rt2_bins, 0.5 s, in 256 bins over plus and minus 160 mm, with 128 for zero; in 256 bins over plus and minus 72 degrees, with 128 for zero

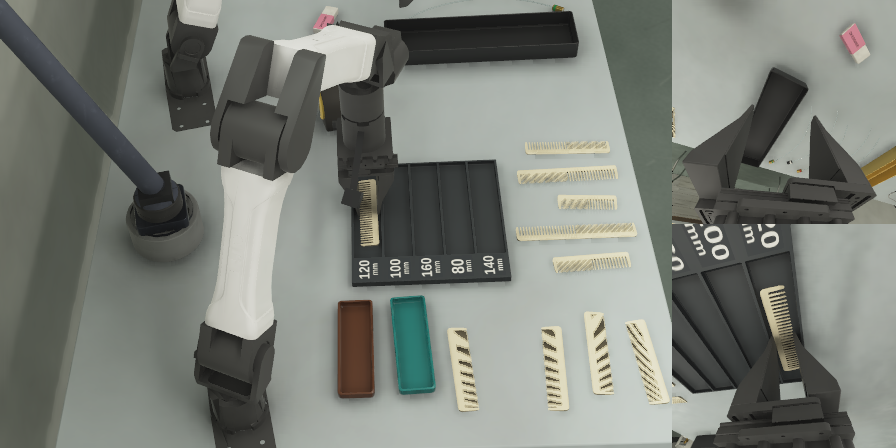R 278 -33 16, 0 -1 -100, -98 18 0, 24. L 398 293 127, 0 -2 -100, -5 100 -2, 75. Camera 116 -976 1110, 8 64 -76, 98 -19 -6

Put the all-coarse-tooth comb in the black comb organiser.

0 126 126 137 126 130 128 123 128 128 128 128 128 128 0
